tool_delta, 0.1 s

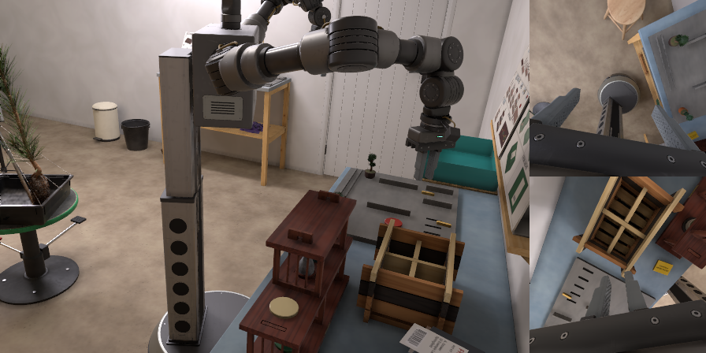R 413 414 994, 0 100 0, -94 0 -35, 22. L 215 308 1785, 0 100 0, 48 0 -88, 110. Base. Camera 732, 2 40 92, 100 -4 0

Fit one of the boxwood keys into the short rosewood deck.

R500501500500500500500 L499500500 B505500571
